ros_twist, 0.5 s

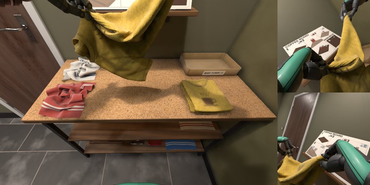R 525 -97 1265, 30 70 -65, 62 38 69, 0, tips 14 40 125, 21 51 126, 4 50 126, -12 47 121, -27 49 109. L 525 139 1176, 51 -43 -74, -58 46 -67, 1, tips 15 -38 125, 21 -54 127, 4 -52 127, -12 -48 122, -28 -49 109. Base. Head 0 38. Camera 158 0 1256, 68 0 -74, 0 -100 0

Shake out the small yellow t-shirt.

right_twist: {linear: {x: -0.022, y: 0.046, z: 0.065}, angular: {x: -0.45, y: -0.34, z: 0.17}}
right_gripper: {position: 0.000}
right_thumb: {thumb_x: 0.000, thumb_y: 0.000, thumb_z: 0.000}
right_index: {index_x: 0.000, index_y: 0.000, index_z: 0.000}
right_middle: {middle_x: 0.000, middle_y: 0.000, middle_z: 0.000}
right_ring: {ring_x: 0.000, ring_y: 0.000, ring_z: 0.000}
right_little: {little_x: 0.000, little_y: 0.000, little_z: 0.000}
left_twist: {linear: {x: -0.002, y: 0.004, z: -0.039}, angular: {x: 0.00, y: 0.00, z: 0.00}}
left_gripper: {position: 0.000}
left_thumb: {thumb_x: 0.000, thumb_y: 0.000, thumb_z: 0.000}
left_index: {index_x: 0.000, index_y: 0.000, index_z: 0.000}
left_middle: {middle_x: 0.000, middle_y: 0.000, middle_z: 0.000}
left_ring: {ring_x: 0.000, ring_y: 0.000, ring_z: 0.000}
left_little: {little_x: 0.000, little_y: 0.000, little_z: 0.000}
cmd_vel: {linear: {x: 0.000, y: 0.000}, angular: {z: 0.000}}
head: {pan: 0.00, tilt: 0.00}
